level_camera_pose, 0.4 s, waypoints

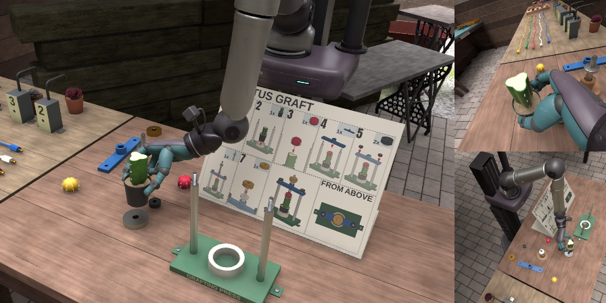R -163 549 742, -49 64 -59, -76 0 65, 49, tips 15 13 124, 24 78 125, 6 77 126, -10 43 56, -22 42 51. Base. Camera 1479, 3 52 85, 100 -5 0
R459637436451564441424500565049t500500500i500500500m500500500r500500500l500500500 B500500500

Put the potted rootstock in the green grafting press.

R499637424451564441423500563034t501515498i500492499m500492498l501499501
